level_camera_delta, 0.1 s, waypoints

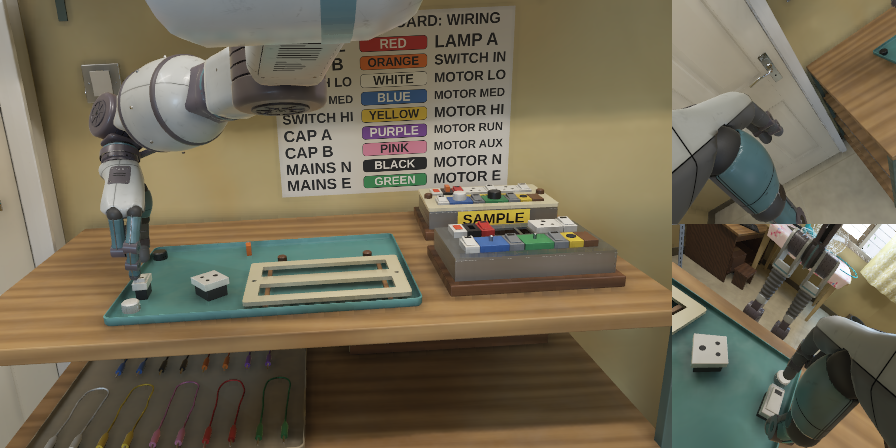R -349 327 891, 1 100 0, 12 0 -99, 34, tips 21 20 153, 22 96 155, 9 54 93. L -793 106 670, 0 100 0, 3 0 -100, 119, tips 21 14 152, 30 -130 154, 6 -130 154. Base. Camera 396, -1 30 95, 100 4 0

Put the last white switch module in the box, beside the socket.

R500508499500501500501t500500500m500500499 L500500500
